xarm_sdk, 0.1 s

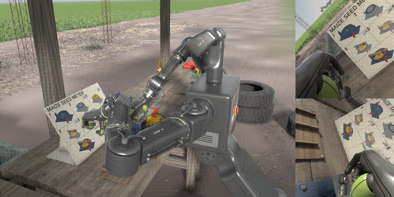R 431 -112 101, 6 6 -100, 63 77 9, 13, tips 17 27 106, 18 66 108, 7 43 74, -10 40 66, -21 39 59. L 454 251 201, 26 1 -96, -96 9 -26, 15, tips 17 -26 106, 17 -69 108, 6 -43 74, -10 -40 66, -22 -39 60. Base. Camera -180 1049 714, 40 -85 -35, -91 -42 -2
right.set_servo_cartesian([431.1, -111.7, 100.5, 175.0, 0.4, 140.4])
right.set_gripper_position(113)
right.move_thumb(17.2, 27.1, 106.3)
right.move_index(17.8, 66.4, 107.9)
right.move_middle(6.7, 43.3, 73.6)
right.move_ring(-9.7, 40.0, 65.8)
right.move_little(-21.4, 39.3, 59.4)
left.set_servo_cartesian([453.9, 250.6, 201.4, -164.9, 2.2, -95.0])
left.set_gripper_position(135)
left.move_thumb(17.5, -25.8, 106.4)
left.move_index(17.1, -68.7, 108.1)
left.move_middle(6.3, -43.4, 74.2)
left.move_ring(-10.0, -40.0, 66.1)
left.move_little(-21.6, -38.6, 59.8)
base.move(0.0, 0.0, 0.0)

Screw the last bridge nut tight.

right.set_servo_cartesian([431.8, -111.5, 100.5, 175.2, 0.4, 145.9])
right.set_gripper_position(117)
right.move_thumb(17.2, 27.2, 106.2)
right.move_index(17.9, 66.7, 107.9)
right.move_middle(6.7, 43.7, 73.3)
right.move_ring(-9.8, 40.0, 65.7)
right.move_little(-21.3, 39.4, 59.6)
left.set_servo_cartesian([453.6, 250.8, 201.5, -164.9, 2.2, -95.0])
left.set_gripper_position(136)
left.move_thumb(17.4, -25.7, 106.4)
left.move_middle(6.3, -43.1, 74.0)
left.move_ring(-10.1, -40.7, 65.1)
left.move_little(-21.2, -39.0, 59.4)
base.move(-0.1, 0.0, 0.0)
